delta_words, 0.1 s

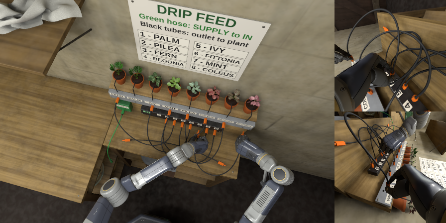R 347 1008 278, 14 58 81, -98 0 17, 1, tips 16 36 124, 16 59 125, 7 45 63, -10 43 56, -22 42 51. L 158 1116 313, 8 57 82, -90 -30 30, 0, tips 15 -37 124, 16 -59 126, 6 -45 62, -10 -43 56, -22 -42 51. Base. Camera 1985, 1 93 38, 100 -1 0

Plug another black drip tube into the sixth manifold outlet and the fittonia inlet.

R down 1 away 2 tipaway 0 close 1t503516494i503484494m500500500r500499501l501499501 L left 1 down 1 away 3 tipaway 0 close 1t501482493i503518493m500500500r500501500l500500500 B500500500
